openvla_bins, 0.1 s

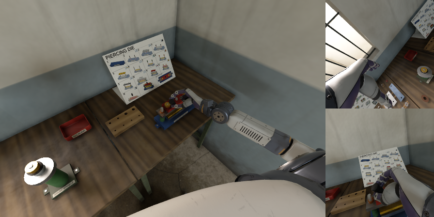R 50 -32 668, -85 27 46, -11 -93 35, 20, tips 15 28 124, 23 62 125, 6 64 125, -10 43 56, -22 41 51. L -590 62 128, 0 63 77, 35 73 -60, 96, tips 15 12 123, 21 -106 124, 4 -106 125, -13 -107 122, -28 -104 102. Base. Head -20 51. Camera 1518, 0 -63 -77

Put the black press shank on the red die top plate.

131 122 130 121 127 141 13 128 128 128 128 128 128 128 128 128 128 128 128 128 128 128 128 128 128 128 128 128 255 128 128 128 128 128 128 128 128 128 128 128 128 128 128 128 128 128 128 128 128
